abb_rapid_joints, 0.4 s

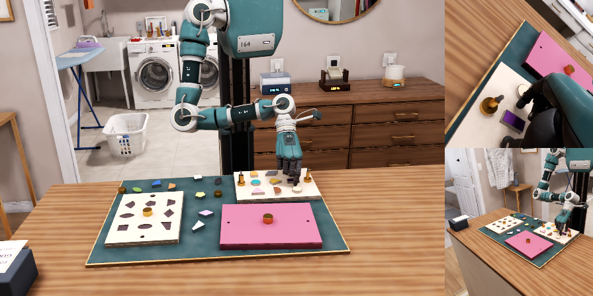R joints 17 17 -62 109 -12 -93 75, 411 24 924, 0 0 -100, 97 -25 0, 27, tips 15 18 124, 15 77 125, 7 43 74, -10 41 65, -21 39 59. Torso joints 883. Base. Camera 1405 -462 1495, -89 24 -39, 27 96 -4
MoveAbsJ [17.4,17.3,-62.0,108.7,-12.4,-92.8,75.4], vmax, fine, tool0;
g_MoveTo 27.4;
Set_thumb [14.9,18.0,124.5];
Set_index [15.3,77.3,125.2];
Set_middle [6.6,43.4,74.2];
Set_ring [-9.9,41.2,65.1];
Set_little [-21.0,38.8,58.8];
Set_torso [883.2];
Set_base [0.0,0.0,0.0];

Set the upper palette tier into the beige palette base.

MoveAbsJ [18.1,17.1,-61.1,111.5,-11.7,-95.9,73.9], vmax, fine, tool0;
g_MoveTo 26.5;
Set_thumb [15.0,18.1,124.5];
Set_index [15.3,75.3,125.2];
Set_middle [6.6,43.1,73.6];
Set_ring [-9.9,40.2,66.2];
Set_little [-21.1,39.0,59.9];
Set_base [-0.1,-0.1,0.0];
